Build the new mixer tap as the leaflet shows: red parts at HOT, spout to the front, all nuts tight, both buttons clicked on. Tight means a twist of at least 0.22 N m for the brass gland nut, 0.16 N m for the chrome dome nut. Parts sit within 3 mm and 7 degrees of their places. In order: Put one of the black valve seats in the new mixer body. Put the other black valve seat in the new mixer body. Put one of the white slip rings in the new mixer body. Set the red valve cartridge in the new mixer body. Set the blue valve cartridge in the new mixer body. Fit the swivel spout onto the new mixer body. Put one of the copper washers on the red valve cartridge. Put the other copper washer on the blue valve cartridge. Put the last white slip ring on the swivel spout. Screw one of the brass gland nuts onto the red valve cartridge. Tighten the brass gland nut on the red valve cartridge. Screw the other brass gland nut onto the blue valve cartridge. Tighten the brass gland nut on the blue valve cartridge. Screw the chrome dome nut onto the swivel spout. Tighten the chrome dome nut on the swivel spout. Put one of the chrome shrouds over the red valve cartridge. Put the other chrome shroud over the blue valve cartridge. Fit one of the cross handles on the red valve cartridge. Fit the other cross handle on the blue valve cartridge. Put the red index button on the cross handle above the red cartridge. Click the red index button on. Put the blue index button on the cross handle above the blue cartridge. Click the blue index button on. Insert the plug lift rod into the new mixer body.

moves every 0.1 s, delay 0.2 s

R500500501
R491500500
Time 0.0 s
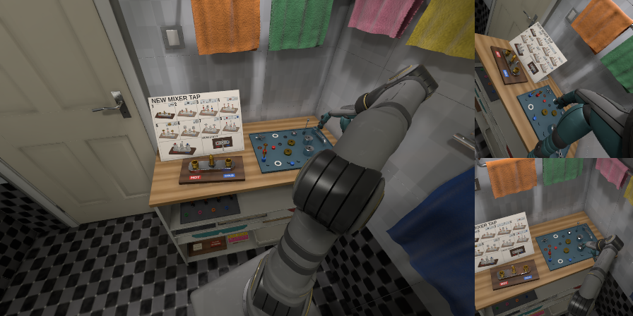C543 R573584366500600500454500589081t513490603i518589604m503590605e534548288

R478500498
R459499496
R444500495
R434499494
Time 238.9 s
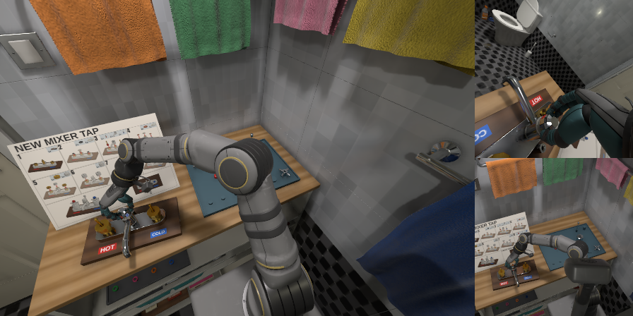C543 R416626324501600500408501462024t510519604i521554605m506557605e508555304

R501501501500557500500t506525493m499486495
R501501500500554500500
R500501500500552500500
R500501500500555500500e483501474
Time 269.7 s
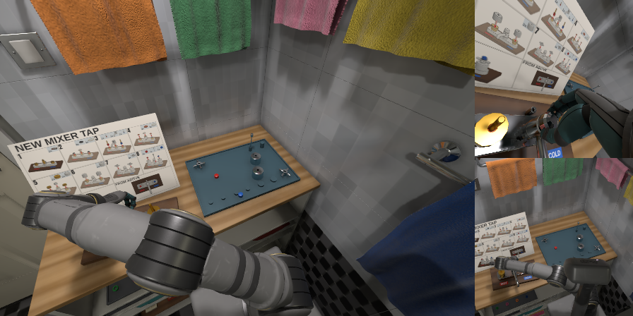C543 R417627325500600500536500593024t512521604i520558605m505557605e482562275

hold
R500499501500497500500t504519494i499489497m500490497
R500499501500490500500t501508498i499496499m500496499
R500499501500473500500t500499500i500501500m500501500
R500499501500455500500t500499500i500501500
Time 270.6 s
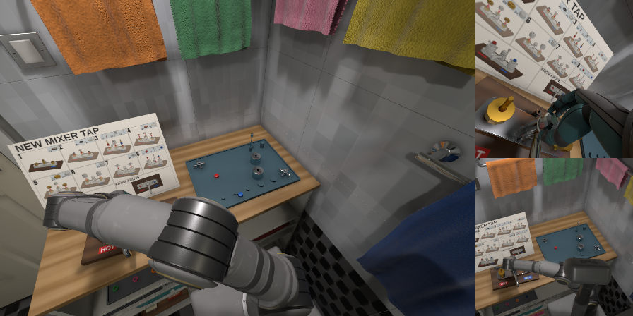C543 R417627325500600499480501598030t512518605i520561605m504560605e494553276

R501499500500440501500i500501500m500501500
R501498501500444501500
R501498502500448501500m501500500
R501498503501449501500
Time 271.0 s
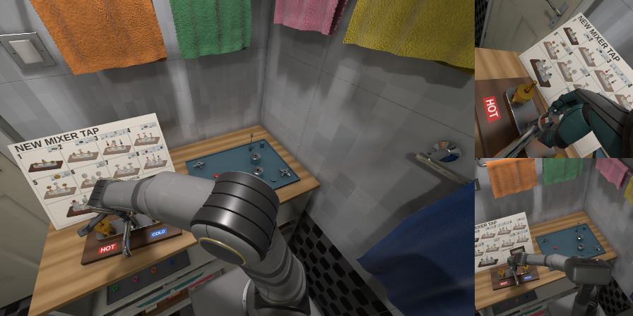C543 R417627324501600499422502563034t512516605i520562605m504562605e504549281

R500498502500449501500e505505531
R499499502500445501500
R499498501499440501500
R499498501499435502500t501500500
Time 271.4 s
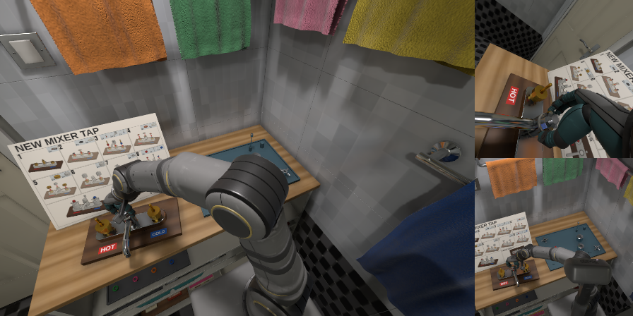C543 R417627325502600500401502512034t512516605i520562605m505562605e506550290

R500498500499433502500
R500499501499432501500t501501500
R501500501499432500500
R501501502500445500500
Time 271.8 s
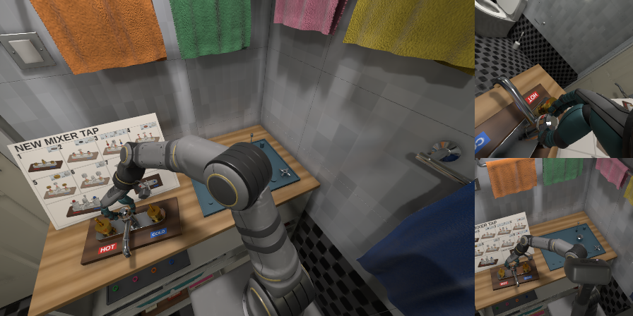C543 R416627324500600500418500443034t513516605i520562605m505562605e501558304

R502501501500466500500
hold
hold
hold
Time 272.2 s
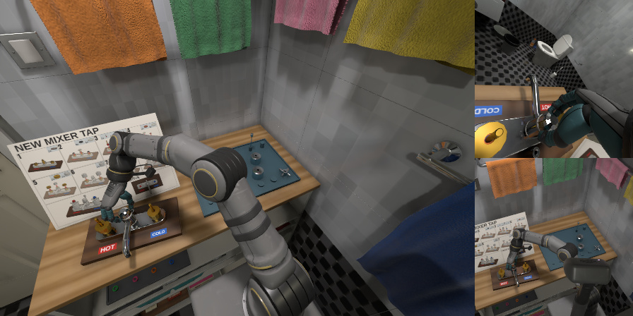C543 R417627325500600500453500412033t513516605i520562605m505562605e494567312

hold
R500499500500501500500t500504500i500496500m500496500
R500499500500504500500t500505500i500495500m500495500
R500499500500516500500t500505500i500494500m500495500
R501500500500530500500t500500499i500494500m500494500
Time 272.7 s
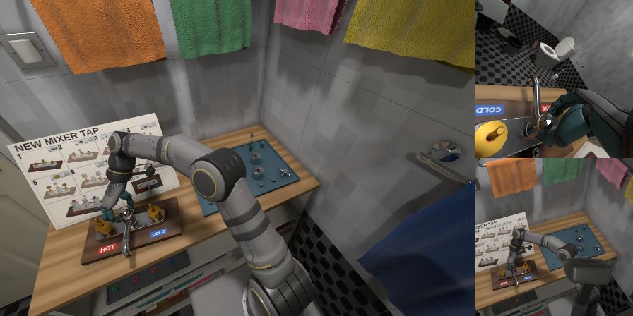C543 R417627325500600500453500412029t513518605i520559606m505559606e494567312

R501500501500547500500t500503499i500499499m500499499
R501500501500560500500t501513497i499496499m500496498
R502499502500568500500t503522494i499492497m500492496
R502499501500570501500t504527492i498489497m499489496
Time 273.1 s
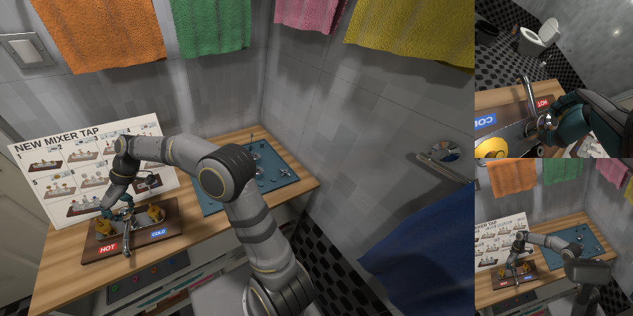C543 R416627325501600500421501438026t512519604i520557605m505558605e500559306

R502499501500565501500t504525492i498488497m499488496
R501499501500560501500
R501500501500555501500i498487496m500488495
R500500500500552500500t503522493m500487495e496495466
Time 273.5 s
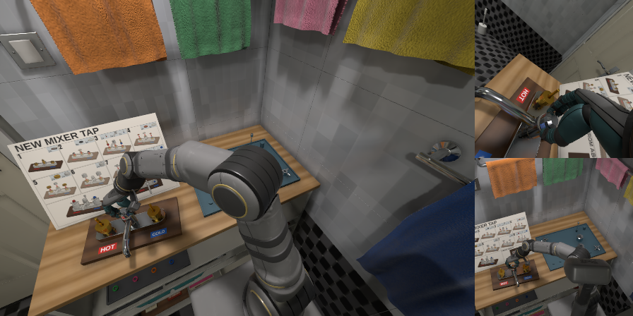C543 R417627325501600500400501508024t513522604i520558606m505558605e507550292

R500500500500551500500
R500500500500553500500
R501499500501558500500
R501499501502563499500
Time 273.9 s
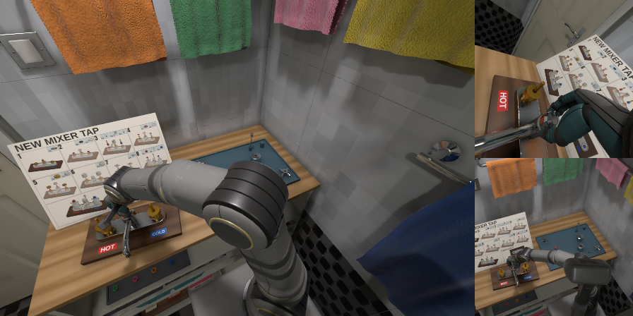C543 R417627325500600498421502561024t512522604i520558605m505558605e505549282

R501499501502567499500
R501499501502570499500
R501499501502571499500
R501499500501563499500
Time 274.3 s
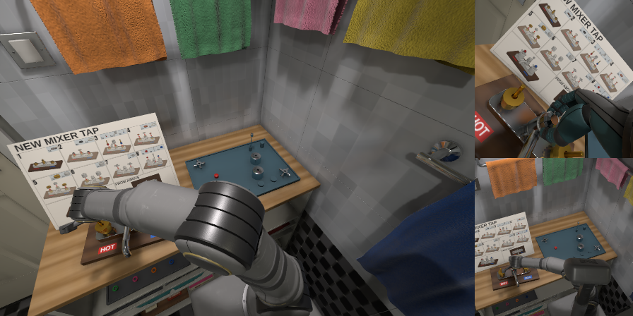C543 R417627325500600498480502598024t513521604i521558605m505558605e495553277

R501499500501543499500
hold
hold
hold
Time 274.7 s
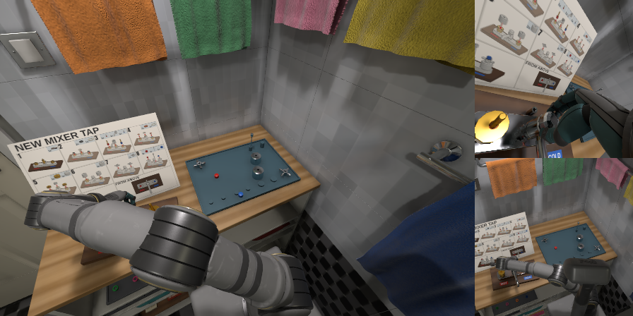C543 R417627325500600500535500594024t514521604i520557605m505557605e483561275

R501499500500500500500
Rt501520494i498489497m500491497
R501499500500497500500t500509498i499495499m500496499
R501499500500492500500t500499500i500501500m500501500
R501499501500476500500t500499500i500501500
R501499501500458500500t500498500i500501500m500501500
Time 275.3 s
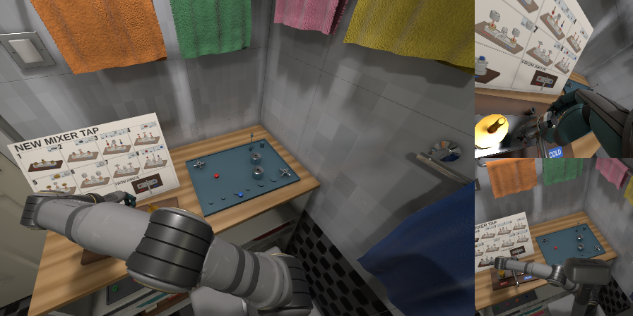C543 R417627325500600500537500593024t514521605i520558605m505558605e482562275

R500499501500443500500t500498500i500502500m500502500
R501499500500436500500t499497500i500504500m500504500
R501499500500434501500i500503500m500503500
R501500499500435501500i500501500m500501500
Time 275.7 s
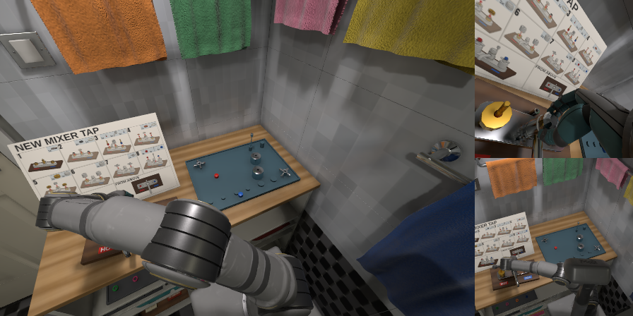C543 R417627325500600500493500600030t514518605i521560606m505560606e494554277

R501499500500438501500
R501499501500443501500t499500500
R500498502500447501500
R500498503501449501500m501500500
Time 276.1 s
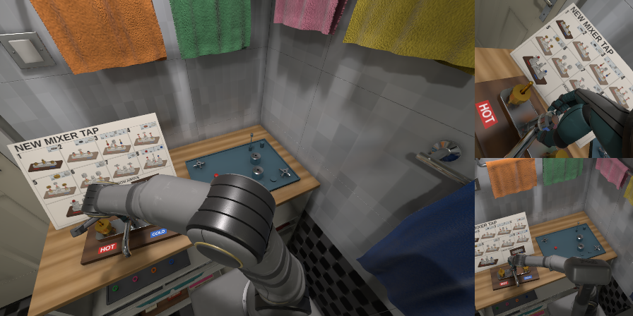C543 R417627324501600499435501576034t513516605i521562606m505562606e503550280

R500498503501449501500
R500499502500446501500i499500500
R499499501500441501500
R499499500499436501500t500501500
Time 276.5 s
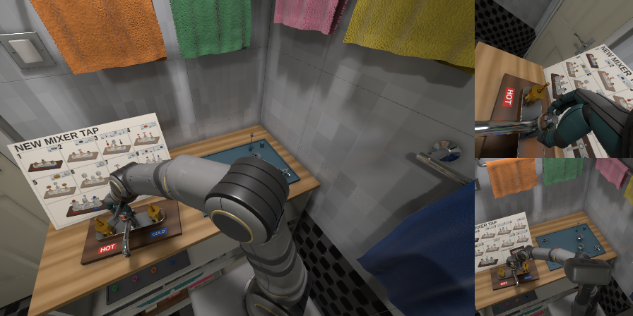C543 R417627325501600500402501522034t513516605i521562606m506562606e506550289

R499498500499433501500
R500498501499432501500
R501499501499432501500
R501500501499442501500
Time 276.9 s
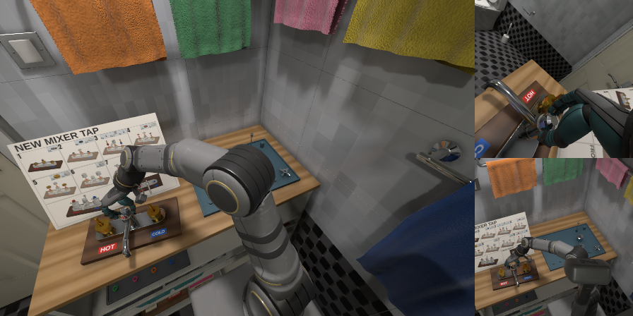C543 R416627325501600500407501463034t513516605i520562606m506562606e503554299

R502501501500462500500
hold
hold
hold
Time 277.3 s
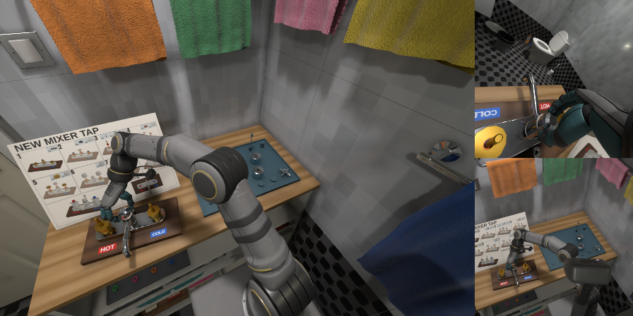C543 R417627325500600500452500412033t513516605i520562606m506562606e493567311

hold
R500499501500501500500t500503500i500497500m500497500
R500499501500504500500t500506500i500494500m500494500
R500499501500516500500
R501500500499530500500t500501500m500494500
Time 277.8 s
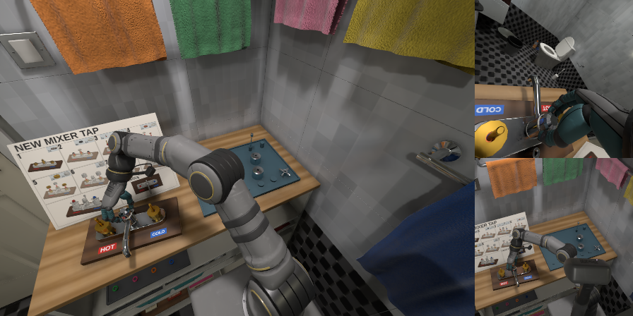C543 R417627325500600500454501411030t513518605i520561606m506561606e493567311

R501500500500547500500t500507498i500497499m500497498
R501500500500560500500t502517496i499493498m499494497
R502500501500568500500t504526492i499490497m499490496
R502499501500570500500t504526491i499489497m499489496
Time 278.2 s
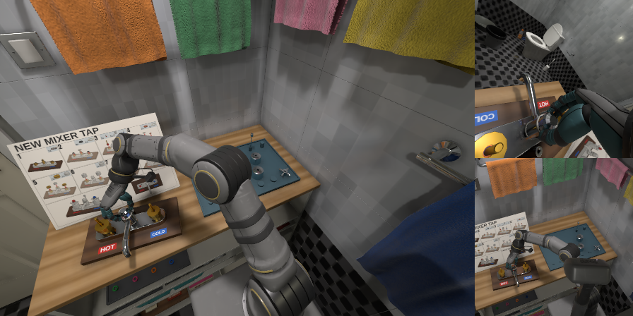C543 R416627325501600500427501432026t512519605i520558605m506557605e500559305

R502499501500565501500t505526491i498488497
R501500500500560501500m500488495
R501500500500555501500i498487496
R500500499500552500500
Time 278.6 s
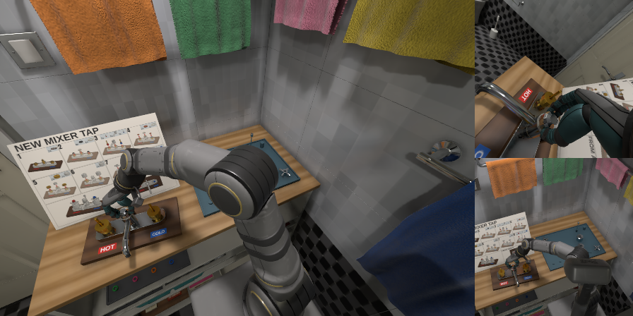C543 R417627325501600500400501492024t511521604i520558605m505557605e505552294

R500500499500550500500
R500500499500552500500
R500500499501557500500
R500499500501563500500
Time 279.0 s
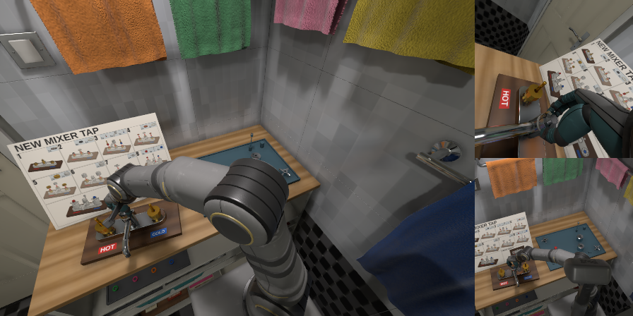C543 R417627325501600499416501555024t512521604i520558605m506558605e505549282

R499499500502568499500e460516480
R499499501502571499500
R499499501502572499500
R500499500502564499500
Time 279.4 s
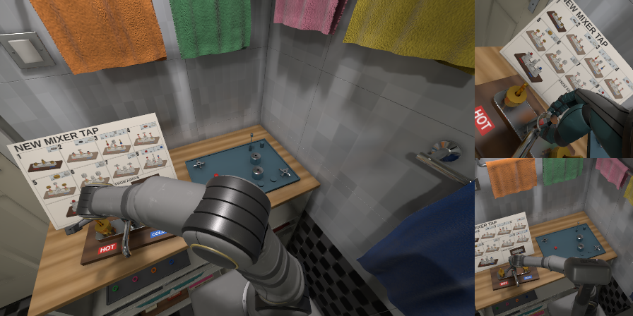C543 R417627325500600498461502592024t512522604i520558605m506558605e499551278

R500499500501543499500
R500499500501522499500
hold
Rt506525491m499488496
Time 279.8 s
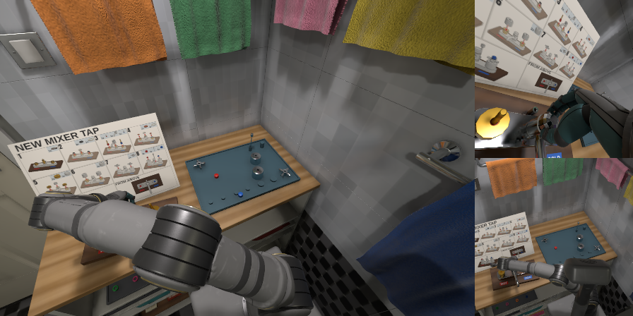C543 R417627325499600500533500594024t512521604i520558605m506557605e483561275

hold
hold
R500499501500504500500
R500499501500509500500
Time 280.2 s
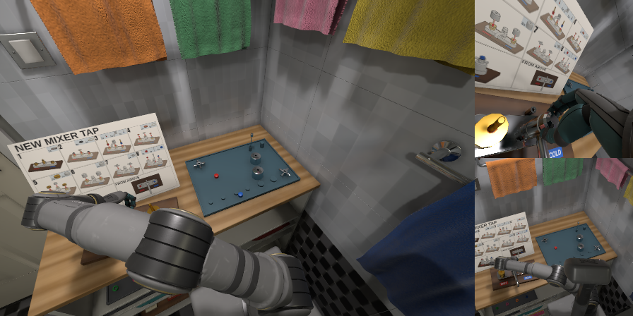C543 R417627325500600500537500593024t513521604i520558605m506557605e482562275

R500499501500513500500
R501500501500514500500
R501500501500511500500
hold
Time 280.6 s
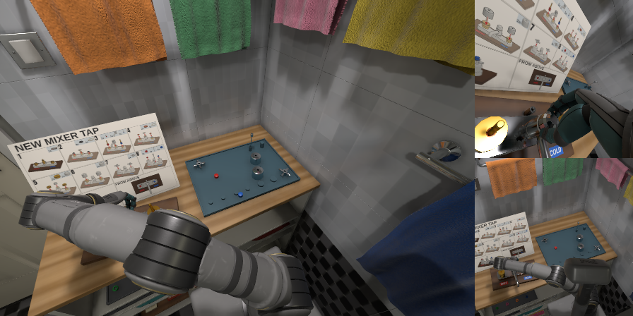C543 R417627325500600500545500589024t513521604i520558605m505557605e480564275

hold
R500499501
hold
hold
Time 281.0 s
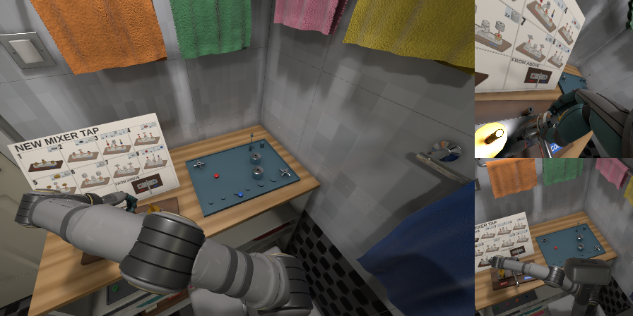C543 R417627325500600500551500586024t513521604i520558605m505557605e479565276

R500499501500497500500t503516496i499492498m500493498
R500499501500491500500t500503500i500499500m500499500
R500499501500472500500t500499500i500501500m500501500
R500499501500453500500t500499500i500501500m500501500
R501500501500438500500t500499500i500502500m500502500
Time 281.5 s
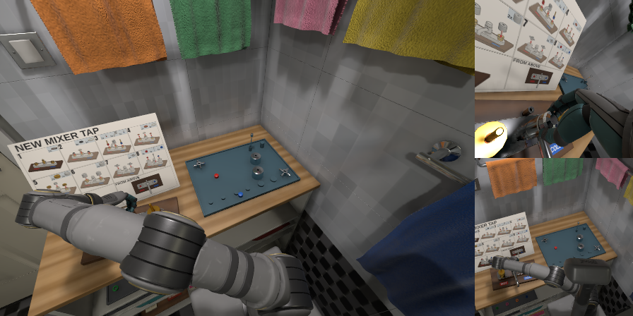C543 R417627325500600500544500590027t513519605i520559605m505558606e481563275

R502500500500431500500t500498500i500503500m500502500
R502500500500429500500t500497499m500503499
R501499500500430500500
R500499500500435501500t499498500
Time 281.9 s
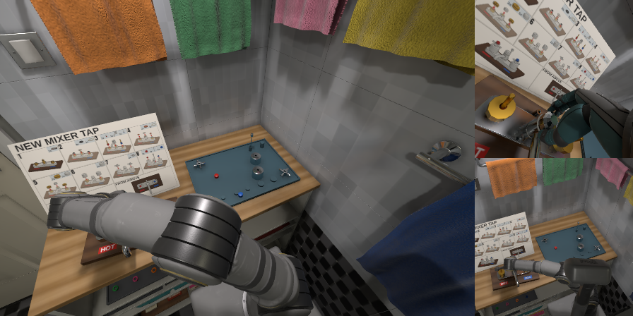C543 R417627325500600500474500597032t514517605i520562605m505561605e496553277

R500498500500440501500t499500500
R501498502500445501500e520496525
R501498503500448501500
R501498503500449501500
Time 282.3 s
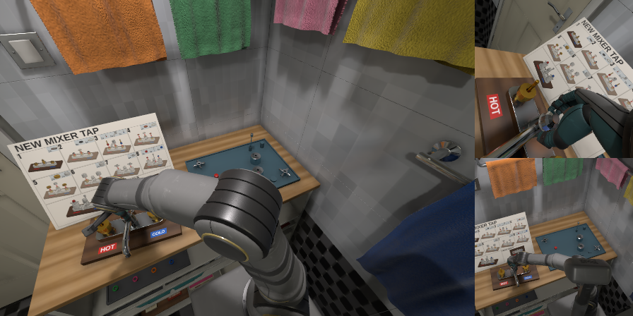C543 R417628324501600499423501563035t513515604i520562605m505563605e504549281

R499498502500446501500
R499498501499439501500
R499498500499433501500
R499498501498430502500
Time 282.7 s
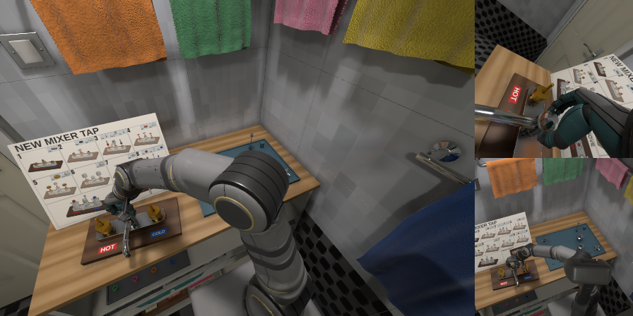C543 R417628325502600501400502503034t513516604i520563605m505563605e507551293

R499498501499428502500t500501500
R500499501499428501500
R501500502499440500500
R502501501499462500500
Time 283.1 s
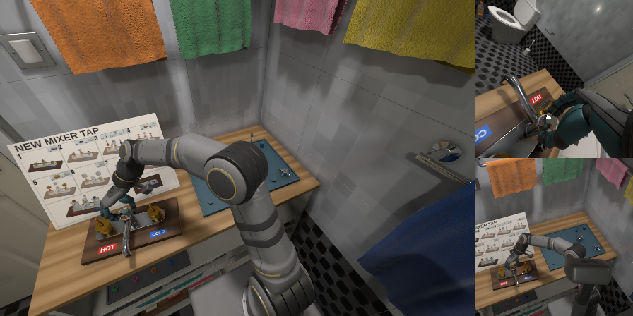C543 R416627325500600501427500431034t513516604i520563605m505562605e500561308

hold
R502500500500495500500
hold
hold
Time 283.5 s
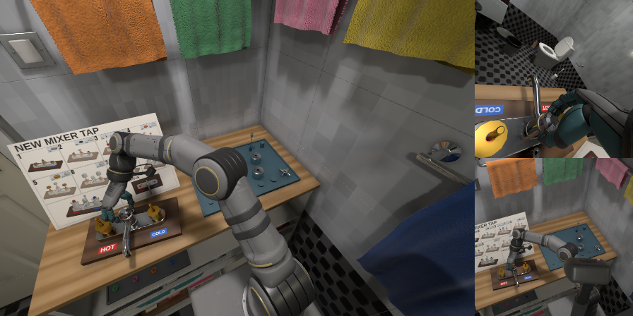C543 R417627325500600500454500411034t513516604i520563605m505562605e494568313

R501499500500501500500t500502500i500497500m500498500
R501499500500505500500t500504500i500495500m500496500
R501499500500516500500t500504500i500495500
R500500501500530500500t500501500i500494500m500496500
R500499501500547500500t500499500i500499500m500496500
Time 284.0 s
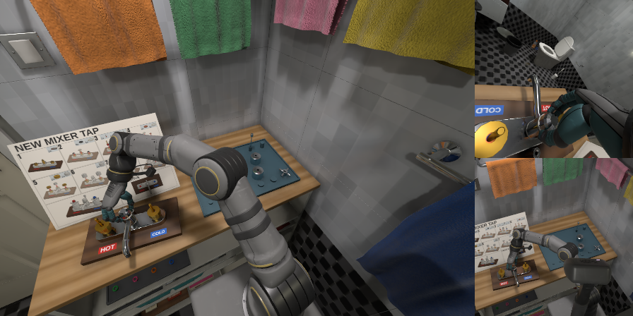C543 R417627325500600500450500413028t513518604i520559606m505560605e495567313

R501500501500560500500t501508499i499496499
R502500501500568500500t502518496i498493498m500494498
R502500501500569500500t503524493i498490497m499492497
R502500501500565500500t503523493i498489497m499491496
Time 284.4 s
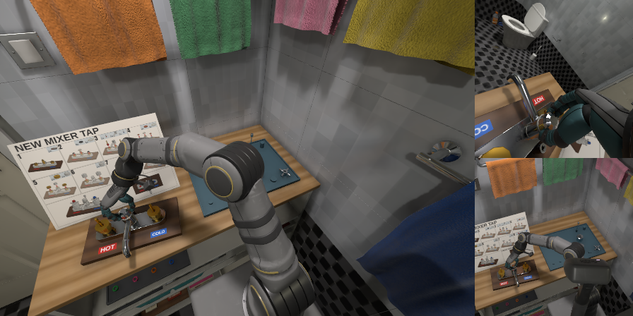C543 R416627325501600500411501455025t512520604i520557605m505558605e504556303

R501500501500560500500i498488496m500490496
R501500501501555501500m500490496
R501499500501552501500i498487496
R501499500500550501500
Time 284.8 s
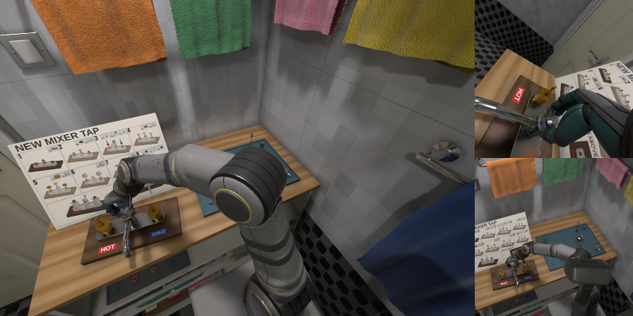C543 R417628325501600499403501523024t512522604i520558605m505558605e507550290

R501500500500552500500
R501500501500557500500
R501499501501563499500e470509481
R501499501502568499500
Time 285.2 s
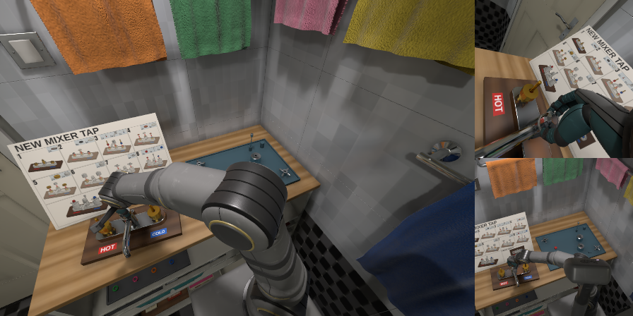C543 R417628325500600498425502566024t512522604i520558605m505559605e506549283

R501499501502571499500
R501499501502572499500
R501499501502564499500
R501499501501543499500
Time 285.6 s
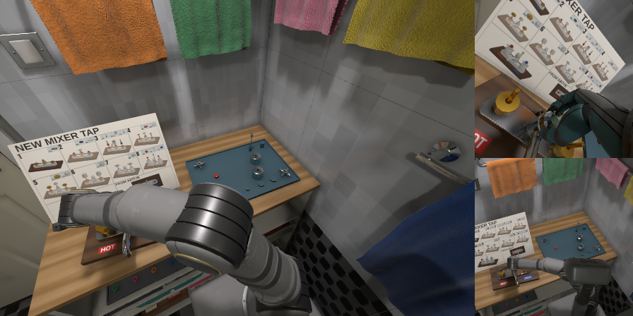C543 R417628325499600499500501600024t513522604i520558605m505558605e491555278

hold
hold
hold
hold
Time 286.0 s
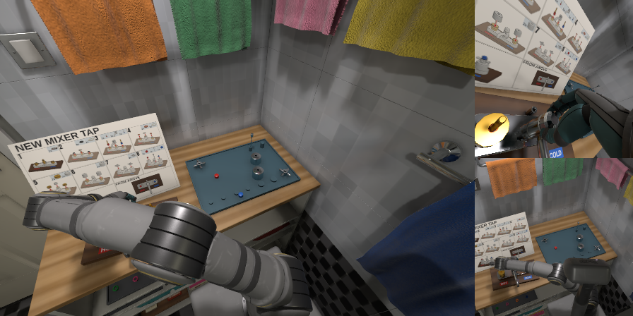C543 R417628325500600500536500593024t513521604i520558605m505558605e483561277

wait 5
R501499501500503500500
R502499501500506500500
R502499501500509500500
R502499501500509500500
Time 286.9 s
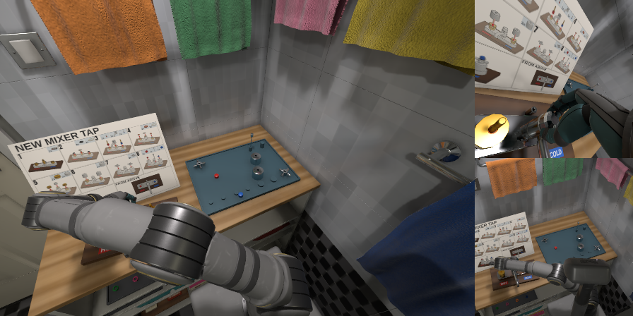C543 R417628325500600500538500592024t513521604i520558605m505558605e483561277

hold
hold
R502499501500501500500
hold
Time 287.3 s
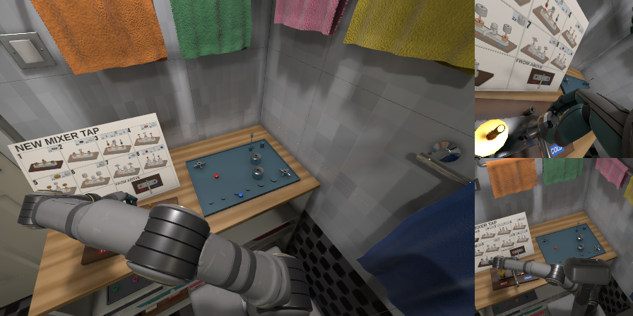C543 R417628325500600500546500589024t513521604i520558605m505558605e481563277

hold
hold
R502499501500502500500
R502499501500504500500
R502499501500506500500t501521493
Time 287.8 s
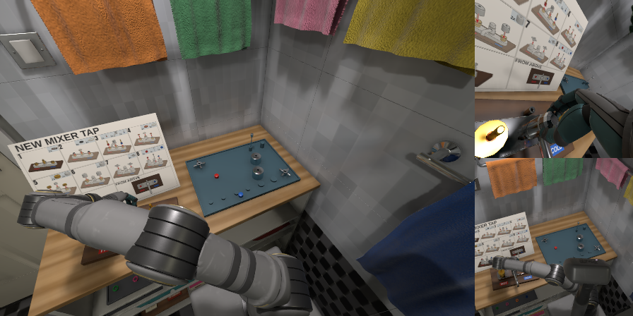C543 R417628325499600500547500588024t513521604i520558605m505557605e481563277

R502499501500507500500
hold
hold
hold
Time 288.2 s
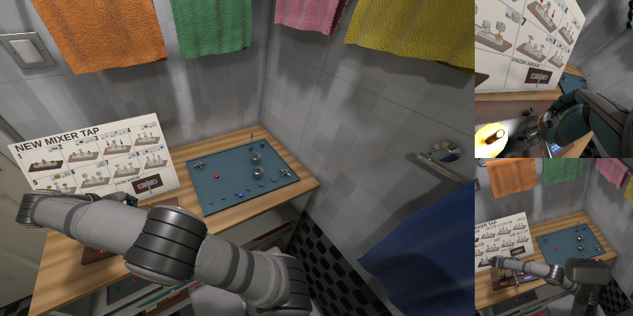C543 R417628325499600500553500585024t513521604i520557605m505557605e479565278

hold
R501499500
hold
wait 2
R502499501500496500500t500514496i499493498m500495498
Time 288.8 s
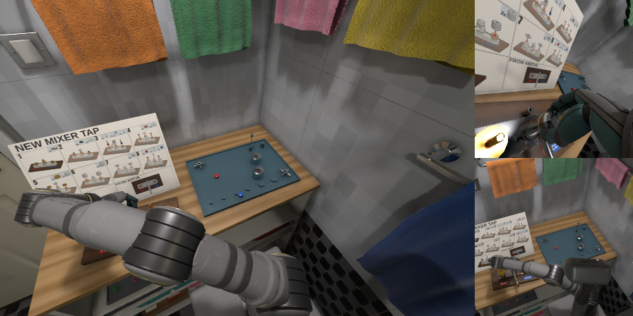C543 R417628325499600500554500584024t513521604i520557605m505557605e479565278

R502499501499490500500t500502500i500499500m500499500
R502499501499471500500t500499500i500501500m500501500
R502499501500450500500t500499500i500502500m500502500
R501499500500434500500t499499500i500502500m500503500
R501499500500427500500t499499500i500503500m500503500
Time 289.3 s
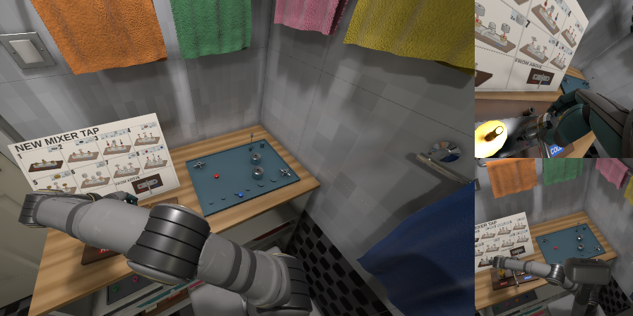C543 R417628325499600499533501594028t514518605i520559605m505558605e484560277

R501499499500425500500t499499499m500501500
R501500499500427500500
R501499499500432501500t500499500
R500499500500438501500m500501500e527493521
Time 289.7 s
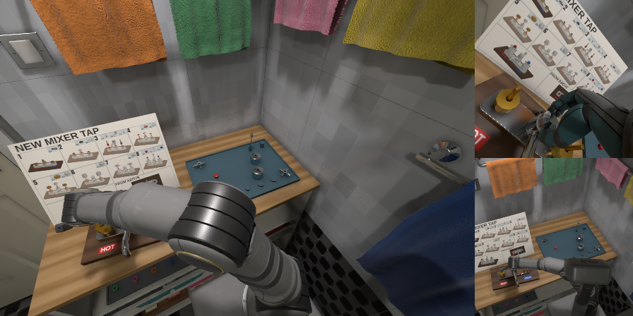C543 R417628325501600499455502589032t513517604i520562605m505561605e500551280

R500498501501443502500
R500498502501447502500e515501531
R500498502501448501500
R500498502500446501500
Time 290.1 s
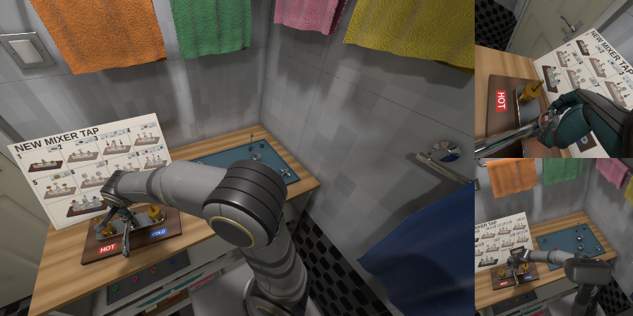C543 R417628325501600499410502543034t513516604i520562605m505562605e507549286

R500497501499439501500m501499500
R500498501499439502500m500499500
R500498502499454502500
hold
